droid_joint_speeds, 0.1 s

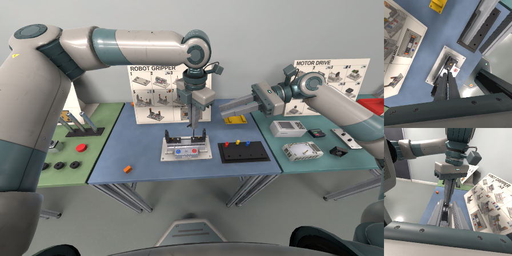R joints 53 63 -42 123 128 -55 -45, 479 -140 226, 0 94 -34, 100 0 0, 28. L joints 104 13 -89 109 105 -91 -136, 479 -32 164, -1 2 -100, -79 -61 0, 5. Torso joints 650. Base. Camera 135 -7 524, 67 -4 -74, -6 -100 0

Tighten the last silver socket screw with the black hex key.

[-0.01, 0.00, 0.00, 0.00, 0.00, 0.00, -0.01, 0.78, 0.11, 0.00, -0.14, -0.01, 0.08, 0.15, 1.85, 0.97, 0.002, 0.000, 0.000, 0.00]
